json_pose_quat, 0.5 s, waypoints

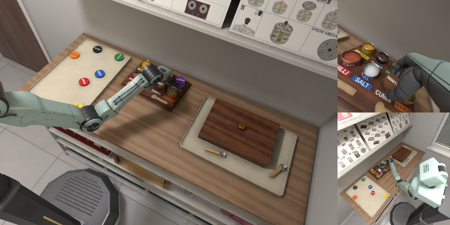R 690 -317 69, 8 5 -100, 99 -14 7, 52, tips 19 21 149, 31 92 150, 8 91 150, -13 51 68. Base. Camera -111 -641 1075, 53 17 -83, 38 -92 5
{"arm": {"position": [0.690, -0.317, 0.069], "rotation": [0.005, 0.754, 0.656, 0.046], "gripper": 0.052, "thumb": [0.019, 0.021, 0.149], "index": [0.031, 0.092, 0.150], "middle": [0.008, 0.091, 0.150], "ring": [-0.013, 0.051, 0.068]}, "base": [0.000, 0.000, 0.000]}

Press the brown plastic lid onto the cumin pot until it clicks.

{"arm": {"position": [0.694, -0.317, 0.063], "rotation": [-0.032, 0.757, 0.652, 0.013], "gripper": 0.037, "thumb": [0.019, 0.032, 0.148], "index": [0.030, 0.086, 0.149], "middle": [0.008, 0.086, 0.149]}}
